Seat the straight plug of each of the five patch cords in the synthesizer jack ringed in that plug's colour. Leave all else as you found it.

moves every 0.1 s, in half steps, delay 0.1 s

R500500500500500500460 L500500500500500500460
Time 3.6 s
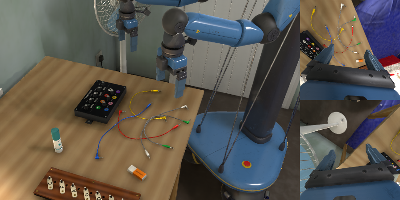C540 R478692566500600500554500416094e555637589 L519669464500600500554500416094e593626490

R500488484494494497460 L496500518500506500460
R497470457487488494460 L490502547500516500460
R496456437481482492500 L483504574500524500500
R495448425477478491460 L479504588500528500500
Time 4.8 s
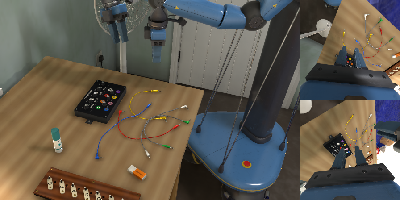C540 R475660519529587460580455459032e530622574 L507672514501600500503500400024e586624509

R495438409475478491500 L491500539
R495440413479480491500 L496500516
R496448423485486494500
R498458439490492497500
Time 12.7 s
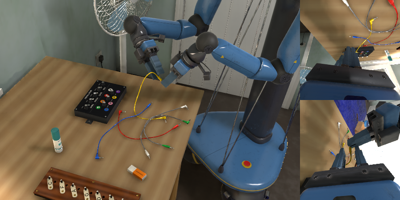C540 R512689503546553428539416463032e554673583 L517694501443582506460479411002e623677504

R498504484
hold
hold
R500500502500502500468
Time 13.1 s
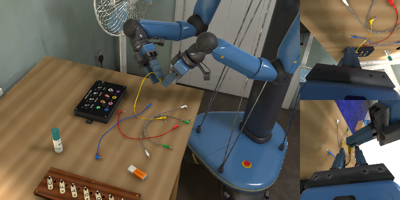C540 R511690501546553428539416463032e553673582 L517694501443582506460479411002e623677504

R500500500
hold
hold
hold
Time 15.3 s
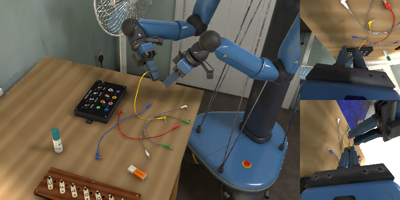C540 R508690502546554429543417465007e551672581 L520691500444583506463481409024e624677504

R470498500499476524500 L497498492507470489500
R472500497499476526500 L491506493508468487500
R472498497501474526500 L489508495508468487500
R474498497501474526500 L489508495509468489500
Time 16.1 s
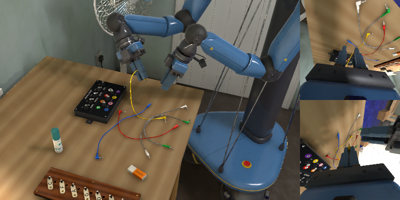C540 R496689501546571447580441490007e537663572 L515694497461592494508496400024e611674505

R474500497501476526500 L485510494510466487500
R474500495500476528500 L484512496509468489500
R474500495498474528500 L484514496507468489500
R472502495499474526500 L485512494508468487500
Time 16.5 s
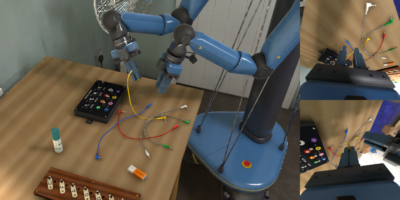C540 R490689500540580455591459508007e533659568 L512697496472596491533501406024e602671504

R472502495499474526500 L483512494510468487500
R472502495499474526500 L482514496509468489500
R470504494499476526500 L484516496509468489500
R470506494499476526500 L485516494509468489500
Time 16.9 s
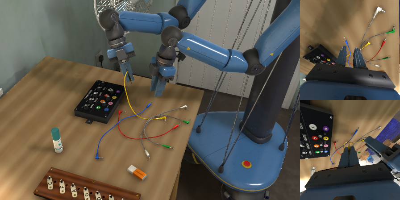C540 R484690499531587462594478526007e531656564 L508701495484598493556503417024e594666503

R468508494499474526500 L483516494507468489500
R465512494499474526500 L482518496508468487500
R459522493499478524500 L482520496509468489500
R455534490499484520500 L484520496509470489500
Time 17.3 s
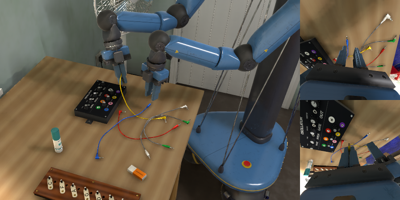C540 R476694498521592466590495544007e529653562 L504705493494600496575502434024e586661502

R467542494500490512500 L486522496507476491500
R482538496 L490522497505482495500
R494524499 L496514500502490498500
hold
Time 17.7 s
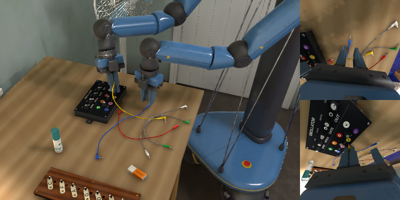C540 R470701497518593467588500548007e526650561 L502710493500600500583500445024e581657501

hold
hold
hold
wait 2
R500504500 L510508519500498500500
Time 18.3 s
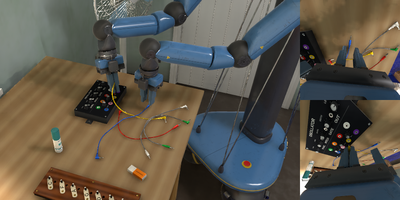C540 R471701497518593467588500548007e527650561 L502709493500600500583500445024e581658501

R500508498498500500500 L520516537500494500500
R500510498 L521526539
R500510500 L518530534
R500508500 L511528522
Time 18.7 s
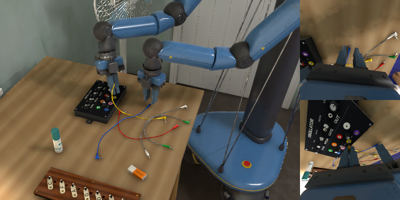C540 R471703497518592466588500548007e527650561 L505714500500600500585500447024e586661504

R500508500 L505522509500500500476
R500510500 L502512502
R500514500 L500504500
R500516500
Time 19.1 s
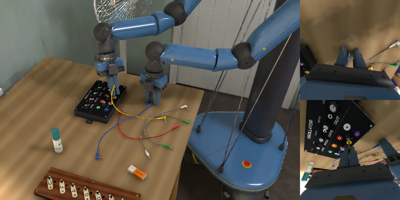C540 R471704497518592466588501548007e526650561 L507718502500600500585500447013e587662505

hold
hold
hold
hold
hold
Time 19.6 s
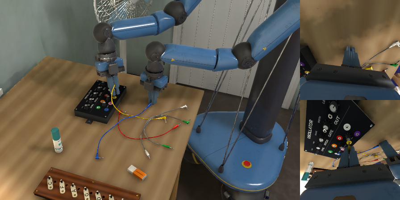C540 R471704497518592466588501548007e526650561 L507718502500600500585500447002e587662504

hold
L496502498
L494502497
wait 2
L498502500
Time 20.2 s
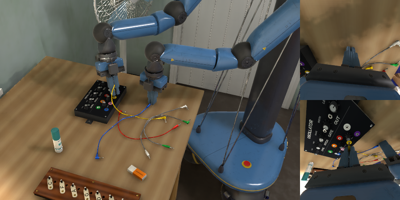C540 R471704497518592466588501548007e526650561 L506718502500600500585500447002e586661504

hold
R500514500
R500506502496500498500
R500496502491500493500
R500492502483500488500
R500492500477500487500
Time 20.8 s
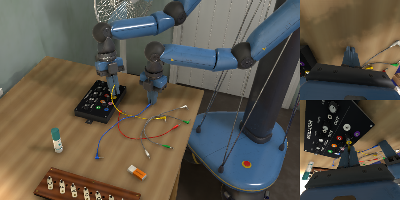C540 R471704497521590462588500548007e525650563 L506718502500600500585500447002e586661504

R500498500483500492500
R500502502
R500506500
R500508500
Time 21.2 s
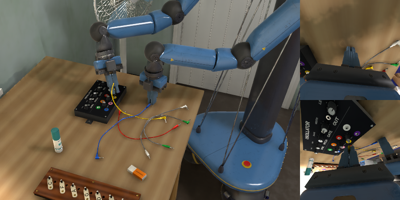C540 R470703497525585453588500548007e525651564 L506718502500600500585500447002e586661504

R500510500
R500512500
hold
hold
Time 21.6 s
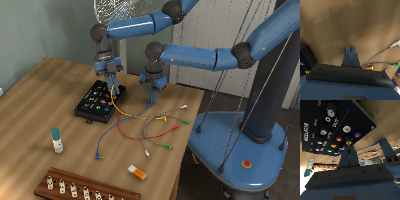C540 R470705497525585453588500548007e524651564 L506718502500600500585500447002e586661504

hold
R502514502502502498500
R501524504
R501524504502500498500
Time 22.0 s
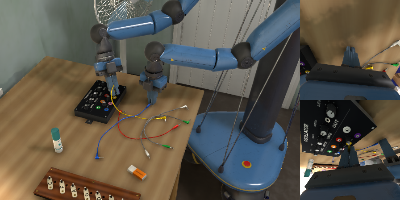C540 R470706497525585453588500548007e524650564 L506718502500600500585500447002e586661504

R501528504
R501526504
hold
hold
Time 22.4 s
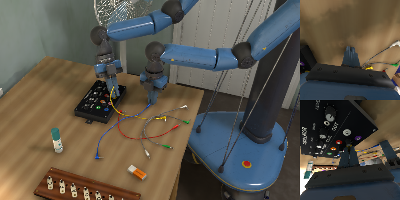C540 R470707497526584453588500548007e524650564 L507718502499600500585500447002e586661504

R502508502502500500500
R500498500
R500496500500500500500
hold
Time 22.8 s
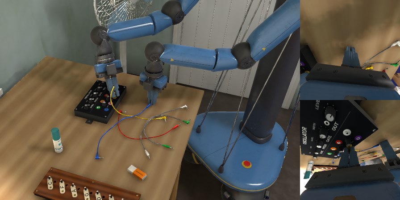C540 R470707497525585453588500548007e525651564 L506718502500600500585500447002e586662504

hold
R500498500
hold
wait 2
R500500500
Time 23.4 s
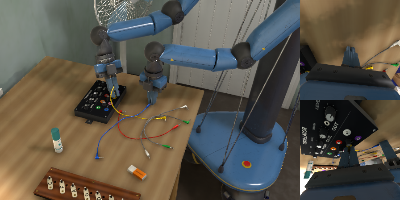C540 R471707497525585453588500548007e525651564 L506718502500600500585500447002e586661504

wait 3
R500500500500500500510
R500500500500500500506
hold
hold
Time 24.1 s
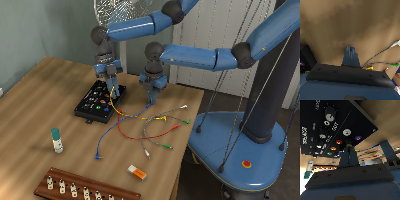C540 R470707497525585453588500548013e525651564 L506718502500600500585500447002e586661504

hold
hold
hold
hold
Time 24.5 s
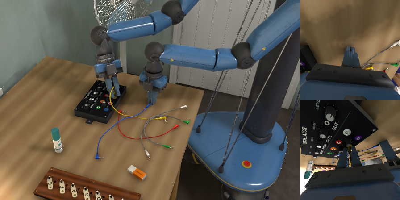C540 R470707497525585453588500548013e525651564 L506718502500600500585500447002e586661504

R495478507 L500488500
R490454517 L500472498
R487436527 L495460493495508507500
R486428529500502498519 L492458487490518513500
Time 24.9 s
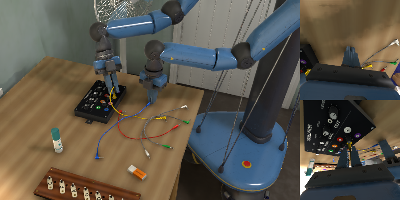C540 R469701499525585453588500548013e524651566 L506714501499600499584501446002e587662504

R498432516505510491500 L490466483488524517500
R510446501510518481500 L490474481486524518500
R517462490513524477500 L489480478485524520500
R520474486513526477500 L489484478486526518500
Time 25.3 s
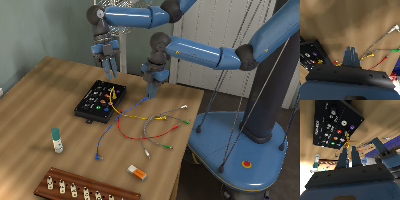C540 R469687502528584454592490538030e522649565 L504707498485598491573505432002e592665505

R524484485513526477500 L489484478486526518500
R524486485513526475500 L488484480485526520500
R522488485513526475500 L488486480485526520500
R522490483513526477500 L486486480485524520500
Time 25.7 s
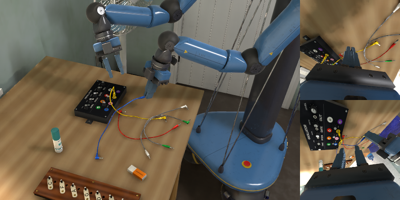C540 R474684498534583456594470517032e522648563 L501703493468594486557507418002e598669504

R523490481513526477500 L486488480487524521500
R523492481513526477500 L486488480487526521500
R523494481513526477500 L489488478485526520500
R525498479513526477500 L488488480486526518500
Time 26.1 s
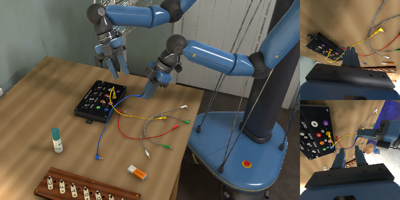C540 R479682494540581457588454495032e523647561 L498701488451586485539506408002e604671503

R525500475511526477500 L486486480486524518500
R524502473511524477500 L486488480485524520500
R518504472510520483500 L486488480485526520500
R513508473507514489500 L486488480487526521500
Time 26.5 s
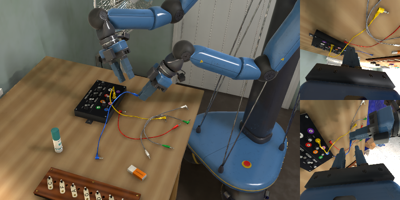C540 R484682489545577456576441474032e523646558 L495698484436576487520499402002e610673502

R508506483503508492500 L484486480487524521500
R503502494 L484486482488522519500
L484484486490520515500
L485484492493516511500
